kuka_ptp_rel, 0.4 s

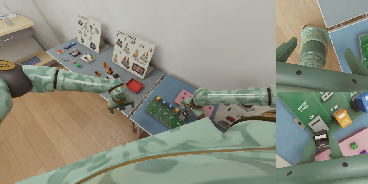R joints 18 78 -68 112 70 -60 -41, 234 -409 71, 0 0 -100, 98 19 0, 29. L joints 86 4 -121 95 -118 70 -105, 347 -8 157, 0 0 -100, 0 -100 0, 110. Torso joints 554. Base. Camera 85 -22 700, 54 -17 -83, -30 -96 0

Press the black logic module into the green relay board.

R: PTP_REL {A1 0.03, A2 -2.68, A3 -2.42, A4 0.14, A5 -4.14, A6 -0.38, A7 -15.71}
R: GRIP(0.0)
L: PTP_REL {A1 0.01, A2 0.00, A3 0.00, A4 0.04, A5 -0.03, A6 0.00, A7 0.05}
